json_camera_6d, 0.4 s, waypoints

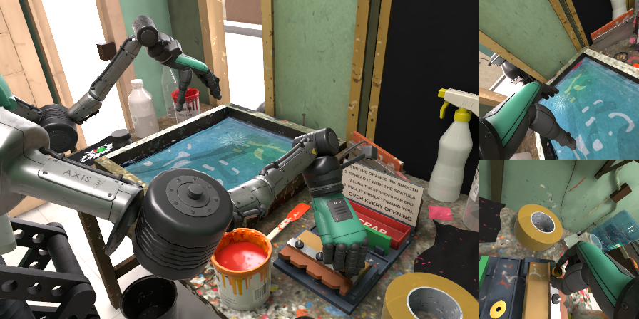R 189 189 678, 5 86 51, 30 47 -83, 11, tips 15 28 124, 15 65 125, 6 44 74, -10 41 66, -21 39 59. L -107 -155 988, 7 86 51, -81 35 -48, 96, tips 15 12 123, 21 -106 124, 4 -106 125, -13 -107 122, -28 -104 102. Base. Camera 597, -7 -86 -51
{"right": {"position": [0.189, 0.189, 0.678], "rotation": [0.952, -0.198, 0.235, 0.303, 0.475, -0.826], "gripper": 0.011, "thumb": [0.015, 0.028, 0.124], "index": [0.015, 0.065, 0.125], "middle": [0.006, 0.044, 0.074], "ring": [-0.010, 0.041, 0.066], "little": [-0.021, 0.039, 0.059]}, "left": {"position": [-0.107, -0.155, 0.988], "rotation": [0.585, 0.379, -0.717, -0.808, 0.345, -0.477], "gripper": 0.096, "thumb": [0.015, 0.012, 0.123], "index": [0.021, -0.106, 0.124], "middle": [0.004, -0.106, 0.125], "ring": [-0.013, -0.107, 0.122], "little": [-0.028, -0.104, 0.102]}, "base": [0.000, 0.000, 0.000]}

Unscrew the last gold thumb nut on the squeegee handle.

{"right": {"position": [0.190, 0.188, 0.677], "rotation": [0.863, -0.302, 0.405, 0.502, 0.424, -0.753], "gripper": 0.000, "thumb": [0.016, 0.038, 0.123], "index": [0.016, 0.058, 0.123], "middle": [0.006, 0.044, 0.069], "ring": [-0.010, 0.041, 0.061], "little": [-0.020, 0.040, 0.055]}, "left": {"position": [-0.107, -0.155, 0.988], "rotation": [0.585, 0.379, -0.717, -0.808, 0.345, -0.477], "gripper": 0.096, "thumb": [0.015, 0.012, 0.123], "index": [0.021, -0.106, 0.124], "middle": [0.004, -0.106, 0.125], "ring": [-0.013, -0.107, 0.122], "little": [-0.028, -0.104, 0.102]}, "base": [0.000, 0.000, 0.000]}
